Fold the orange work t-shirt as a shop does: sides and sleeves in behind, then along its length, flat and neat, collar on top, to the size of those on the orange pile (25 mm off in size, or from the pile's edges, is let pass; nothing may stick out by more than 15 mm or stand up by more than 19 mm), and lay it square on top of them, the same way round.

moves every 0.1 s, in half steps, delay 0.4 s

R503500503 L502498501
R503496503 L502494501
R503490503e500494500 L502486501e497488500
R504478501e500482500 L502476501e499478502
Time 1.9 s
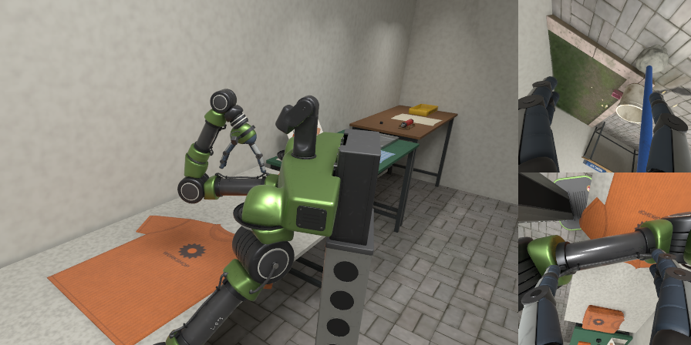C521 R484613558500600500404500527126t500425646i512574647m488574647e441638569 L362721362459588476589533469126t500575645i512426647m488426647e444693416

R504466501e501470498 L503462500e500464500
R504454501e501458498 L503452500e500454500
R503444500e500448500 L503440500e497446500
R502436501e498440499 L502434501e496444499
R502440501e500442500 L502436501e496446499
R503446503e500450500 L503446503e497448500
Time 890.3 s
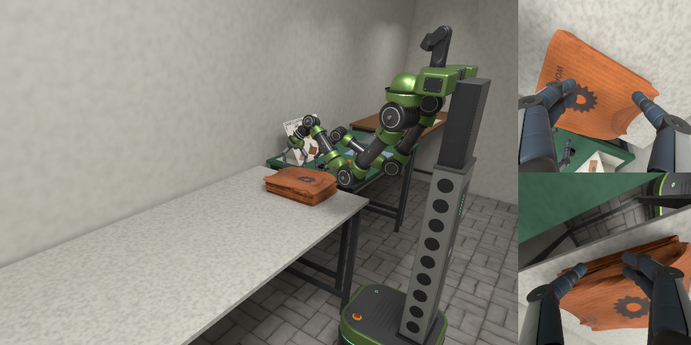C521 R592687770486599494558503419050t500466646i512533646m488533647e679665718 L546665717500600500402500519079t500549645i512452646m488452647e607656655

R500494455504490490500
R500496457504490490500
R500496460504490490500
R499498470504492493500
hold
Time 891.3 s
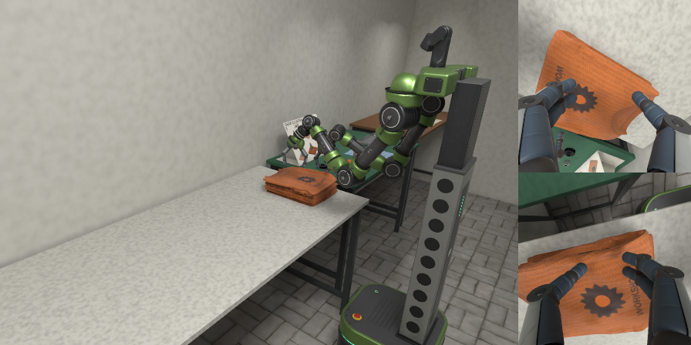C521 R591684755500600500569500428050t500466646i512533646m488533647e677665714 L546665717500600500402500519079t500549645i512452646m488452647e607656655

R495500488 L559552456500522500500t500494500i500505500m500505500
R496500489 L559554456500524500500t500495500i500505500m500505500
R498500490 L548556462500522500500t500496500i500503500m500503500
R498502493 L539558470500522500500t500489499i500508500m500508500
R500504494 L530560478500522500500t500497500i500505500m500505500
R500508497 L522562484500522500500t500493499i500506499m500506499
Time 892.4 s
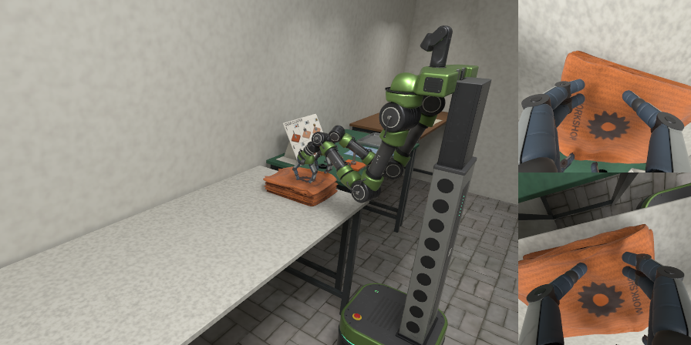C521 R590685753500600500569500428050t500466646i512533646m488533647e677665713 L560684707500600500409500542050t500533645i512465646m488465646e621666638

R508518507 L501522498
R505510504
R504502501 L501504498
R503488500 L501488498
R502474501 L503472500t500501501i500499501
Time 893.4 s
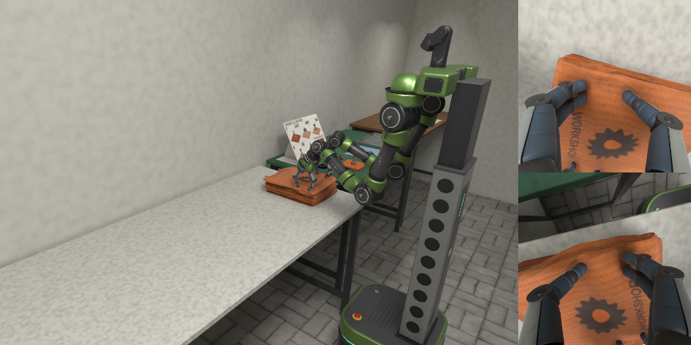C521 R592691755500600500569500428050t500466645i512533646m488533647e680666712 L560691707500600500410500544050t500535646i512467647m488467646e623667634

R456496520 L445494564
R470516516 L461514545
R488536508 L480536523
R502544504500500500500 L498544506
R507538504 L503542500
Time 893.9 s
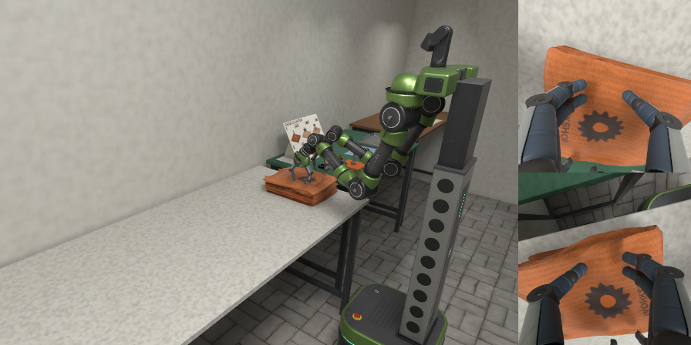C521 R587685757500600500570500428050t500466645i512533646m488533647e674664715 L554686714500600499410501544051t500535646i512467647m488467647e618665641

R508526507 L503530500
R506518505 L501524498
R505510504
R503504503 L501504498t500499499i500500499
R503488500 L501488498
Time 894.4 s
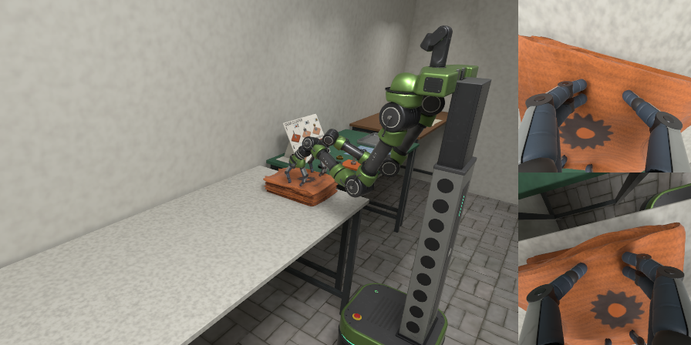C521 R584692759500600500569500428050t500466645i512533646m488533647e673663716 L550693718500600499410500544051t500535646i512467647m488467647e615663645

R503474500 L501472498i500501499
R501460498 L501458498i500501500
R500456500 L501452498
R501466498 L501462498
hold
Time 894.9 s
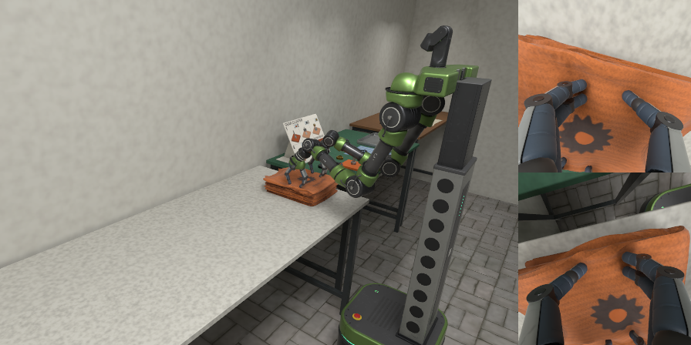C521 R585693760500600500569500428050t500466645i512533646m488533647e674664716 L550694718500600500410500544050t500534645i512467646m488467647e616663644

hold
hold
hold
R501498498
hold
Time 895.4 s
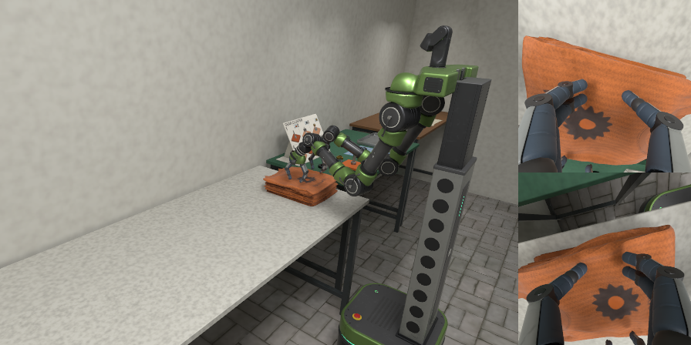C521 R585687760500600500569500428050t500466645i512533646m488533647e672663716 L550687718500600500410500544049t500534645i512467646m488467647e614662646

R489496506 L491496508
R469492518 L473494525
R437490536500502500500 L445492548
R411490550 L420492571
R405494555 L413492576
R416494549 L423492568
R444508534 L449506546
R474528517 L476528524
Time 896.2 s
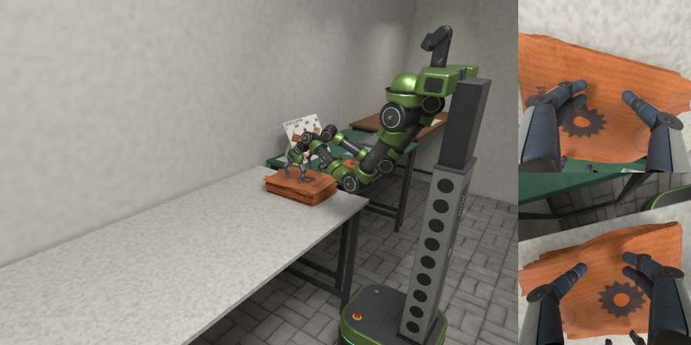C521 R580686762500600500569500428050t500466645i512533646m488533647e667661718 L546686722500600500410500544049t500534645i512467646m488467647e611660650

R495542509 L495544506
R505542504 L500544500
R505532504 L501536498
R505522504 L501526498502500501500
R503512503 L501516498
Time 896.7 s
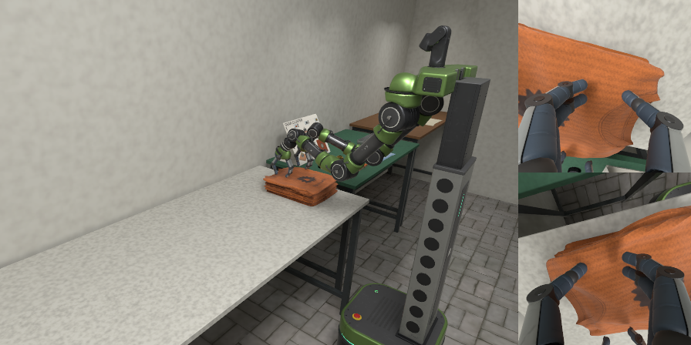C521 R565687772501600499569499427050t500466645i512533646m488533647e654652725 L532687735501600499410501544049t500534645i512467646m488467647e601650661

R504506501 L501508498
R503496500 L501496498i500499500
R503484500 L501482498
R501468498 L501466498t500501501
R501454498t500499500i500501500m500501500 L501450498i500499500m500498500
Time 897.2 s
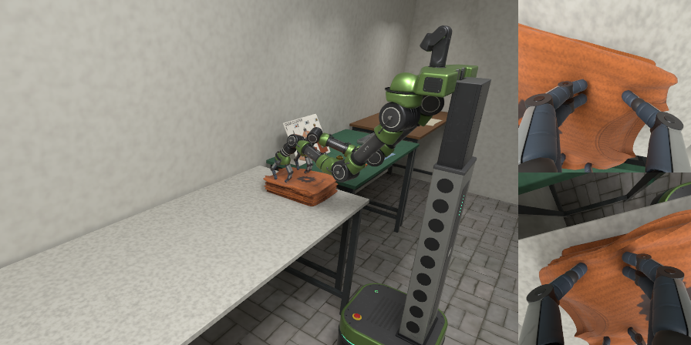C521 R565694773500600500569500428050t500466645i512533646m488533647e655653725 L532694735500600500410500544049t500534645i512467646m488467646e601651660

R501448498t500497500i500503500m500503500 L503444497500498500500t500503500i500497500m500497500
R503450497t500499500i500501500m500501500 L504446495t500501500i500499500m500499500
R504454495500502500500t500496500i500505500m500504500 L505452494500496500500t500504500i500496500m500496500
R505456494500504500500t500499500i500501500m500501500 L507456492t500501500i500499500m500499500
R508458494t500494500i500506500m500506500 L508458488500496500500t500505500i500494500m500495500
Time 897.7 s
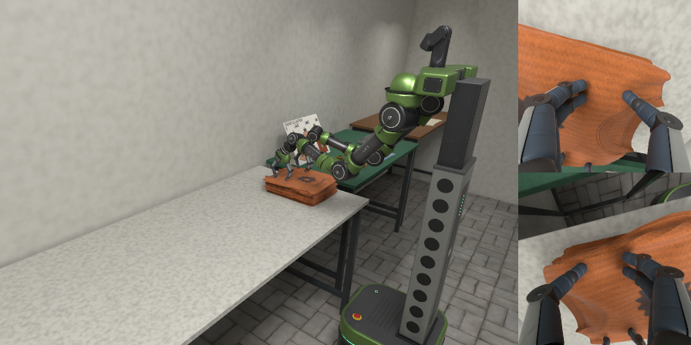C521 R565689773500600500569500427050t500466645i512533646m488533647e654652725 L532689735500600500410500544051t500535646i512467646m488466646e601650661

R509460492501504498500t500499500i500501500m500501500 L509458487500496500500t500501500i500499500m500499500
R511460491501504498500t500494500i500506500m500507500 L513458482500496500500t500506500i500494500m500494500
R513460488500504500500t500499500i500501500m500501500 L514460481500496500500t500501500i500499500m500499500
R515460486500504500500t500493500i500507500m500507500 L515462476t500507500i500493500m500493500
R517462486t500499500i500501500m500501500 L517462475500496500500t500501500i500499500m500499500
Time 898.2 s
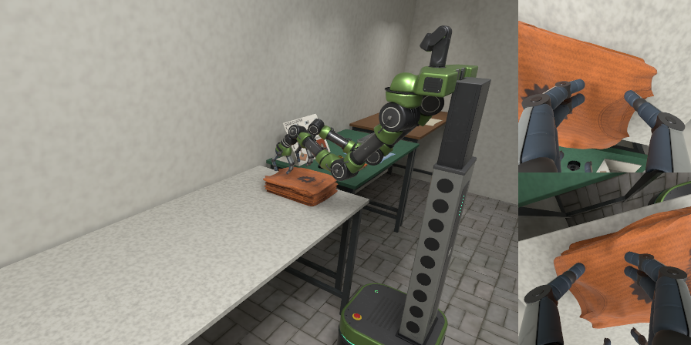C521 R566680772500600500568500426057t500462645i512537646m488536647e653651726 L532680734500600500409500542057t500538646i512463646m488463646e600650661

R519464484500504500500t500493500i500507500m500507500 L519464472t500507500i500493500m500492500
R520466483500504500500t500499500i500501500m500501500 L519464469500496500500t500501500i500499500m500499500
R521466481500504500500t500493500i500508500m500507500 L522466466t500507500i500492500m500492500
R523466480500504500500t500499500i500501500m500501500 L524468463498496499500t500501500i500499500m500499500
R524468478500504500500t500493500i500508500m500508500 L526470461498496499500t500507500i500492500m500493500
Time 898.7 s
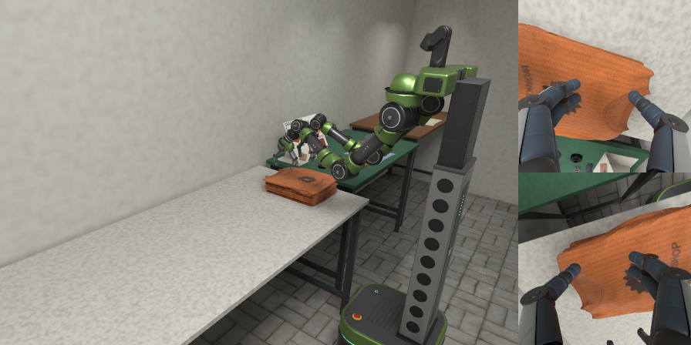C521 R568672770500600500566500425069t500456646i512542647m488543647e653651725 L535672730500600500408500540069t500544646i512458646m488458647e601651660

R525468477 L526472461
R521476481498502499500i500505500 L520478467500496500500i500495500m500495500
L513486479
R507494495
hold
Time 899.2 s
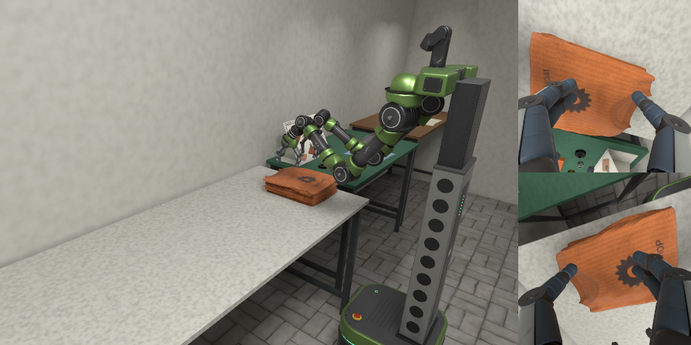C521 R573665766500600500563500423083t500449646i512550647m488550647e654652723 L540665722500600500407500537083t500551646i512450647m488451647e603654657

hold
R507502501497508500500t500501500i500499500
R511506502493514502500t500505500i500497500m500497500
R516508506492520503500t500501500i500499500m500498500
R518510507489522504500t500505500i500496500m500496500
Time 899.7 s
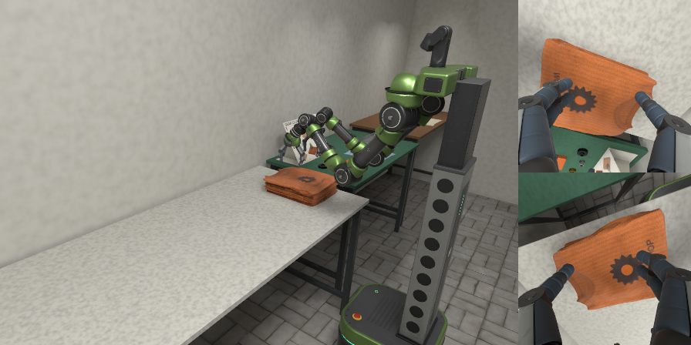C521 R575663764500600500563500422089t500446646i512553647m488553647e654653723 L542663719500600500407500536089t500553646i512447647m488447647e604654656

R520512507488524505500t500499500i500499500m500499500
R520514507488526505500t500504500i500497500m500497500
R522514506486526504500t500499500i500499500m500499500
R520514504486526504500t500501500i500498500m500498500
R520514504486528504500t500503500i500497500m500498500
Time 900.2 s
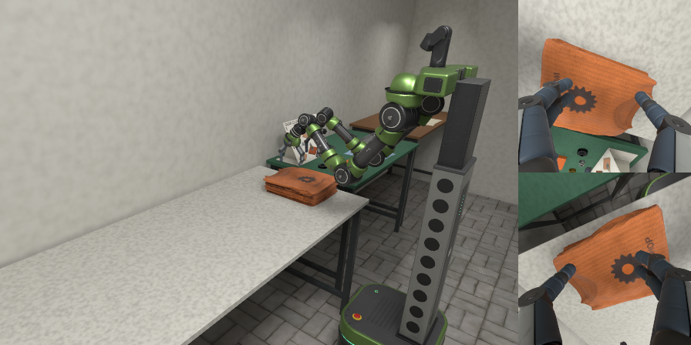C521 R577664765499600495555497417084t500449646i512551647m488551647e655653724 L542663719500600500407500536089t500554646i512447647m488447647e604654656

R521516503486528504500t500502500i500498500
R521516503486528504500t500505500i500496500m500496500
R521516503486528504500t500501500i500498500m500498500
R523516501486530504500t500504500i500497500m500497500
R521518500486530504500t500500499i500499500m500500499
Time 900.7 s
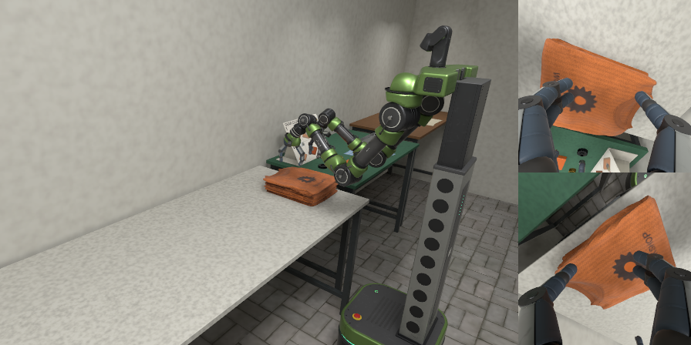C521 R581667766494599486538489408080t500451646i512548647m488548647e658654725 L542663719500600500407500536089t500554646i512447647m488447647e604654656

R520518499485530505500t500504500i500497500m500497500
R521518497485530505500t500501500i500499500m500499500
R520518496483528507500t500500501i500499500m500498500
R521518494482526511500t500501500m500499500
R522518493481524513500t500501500i500499500m500498500
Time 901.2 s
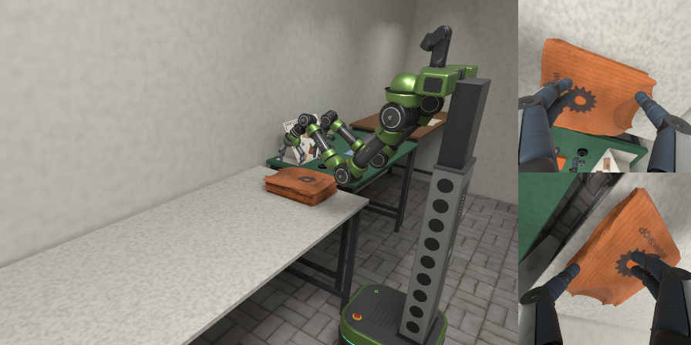C521 R585671767487597478519481404072t500456646i512544647m488545647e662656726 L542663719500600500407500536089t500554646i512447647m488447647e604654656

R523518491481522516500i500497500m500497500
R523516491481522516500t500504500i500496500m500496500
R525516490481522516500t500502500i500497500m500497500
R525516490481522516500t500506500i500496500m500496500
R522516490481522516500t500501500i500498500m500498500
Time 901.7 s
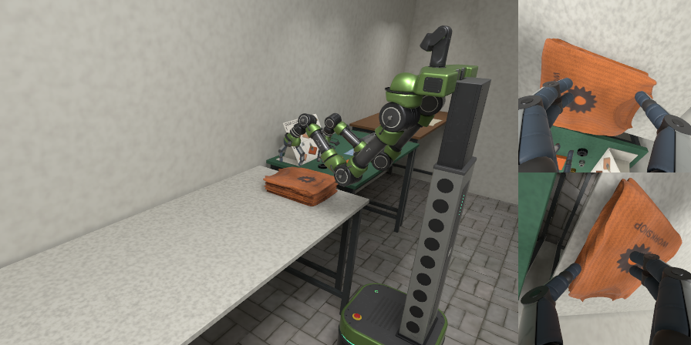C521 R588675766476592470501469405069t500457646i512543647m488543647e667659726 L542663719500600500407500536089t500554646i512447647m488447647e604654656

R521518491481522516500i500499500m500499500
R518520492483520514500t500499500i500499500m500499500
R515522492483520514500
R514524493483520514500t500501500
R510528495484520513500t500505500i500497500m500497500
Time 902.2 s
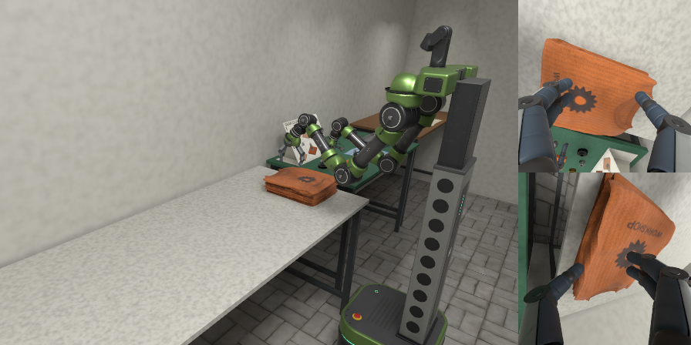C521 R593679764458583462489454412060t500461646i512539647m488538647e678664723 L542663719500600500407500536089t500554646i512447647m488447647e604654656

R507532495485518514500t500502500i500498500m500498500
R501542496487518512500t500505499i500496499m500496499
R497548495488516511500t500499500i500499500m500499500
R497538495491512508500
R498522496
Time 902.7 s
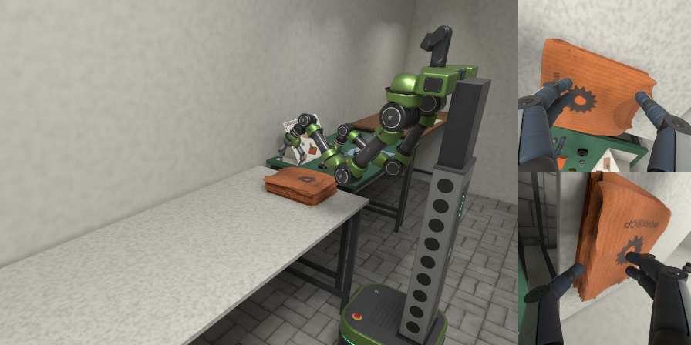C521 R595683763446574460482443420058t500462646i512538647m488537647e684666720 L542663719500600500407500536089t500554646i512447647m488447647e604654656

hold
hold
hold
R495498493
R489498485501500498500
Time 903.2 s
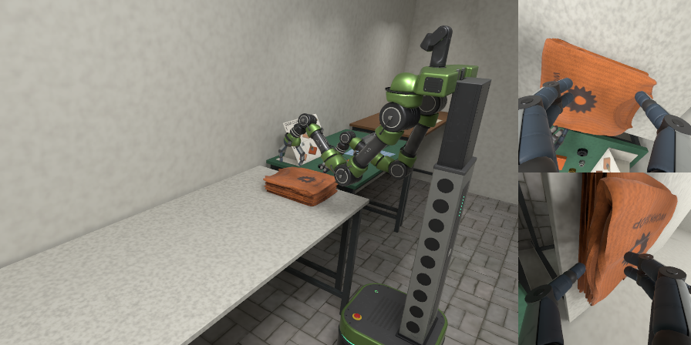C521 R595691762437566460479436427055t500463646i512536647m488536646e689668717 L542663719500600500407500536089t500554646i512447647m488447647e604654656

R484500481
R486500480
R487500481
R490498484
R492498485
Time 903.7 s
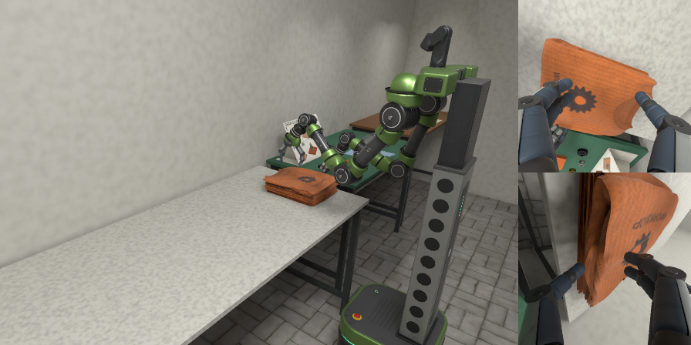C521 R594692761437567460478436426055t500463646i512536647m488536647e689668716 L542663719500600500407500536089t500554646i512447647m488447647e604654656

R492496485
R492496488
R492496488
R494494489
R494494489
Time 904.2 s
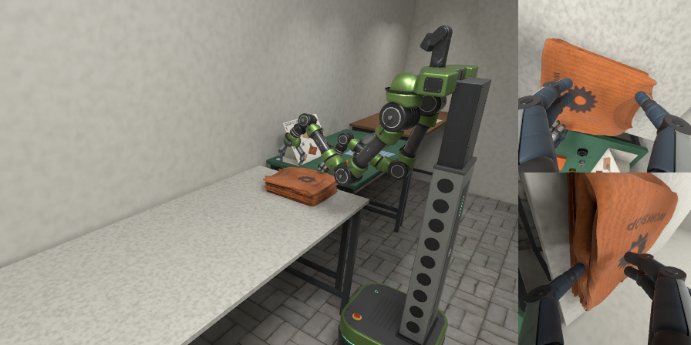C521 R591692758437567460478436426055t500463646i512536647m488536646e688668716 L542663719500600500407500536089t500554646i512447647m488447647e604654656

hold
hold
hold
hold
hold
